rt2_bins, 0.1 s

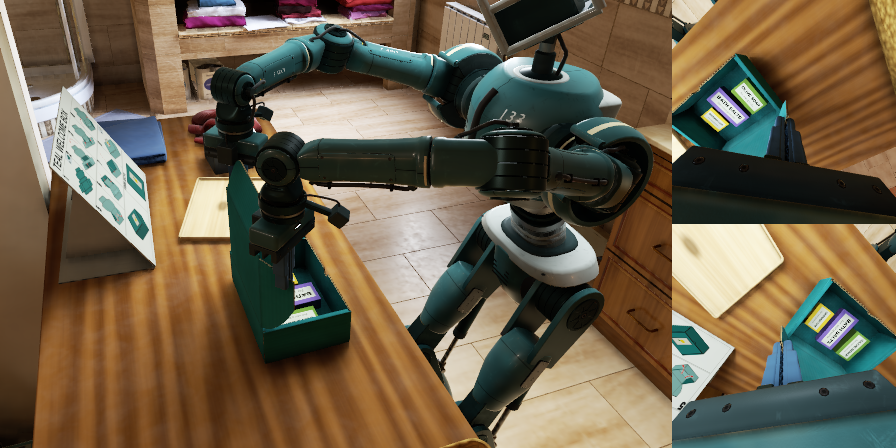R 585 -119 197, 1 0 -100, -76 65 0, 2. L 578 174 200, 1 0 -100, 73 68 1, 2. Base. Camera 761 869 778, -30 -78 -55, -94 34 3

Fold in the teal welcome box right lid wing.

0 125 131 128 129 126 105 255 125 126 128 128 128 151 255 128 128 128
